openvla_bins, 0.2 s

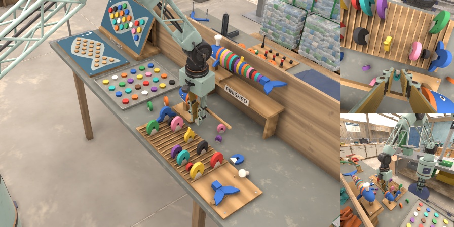R 115 16 1513, 6 74 67, -68 -46 57, 22. Base. Camera 1027, 0 -77 -63

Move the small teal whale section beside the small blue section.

129 100 104 129 125 126 0 128 128 128
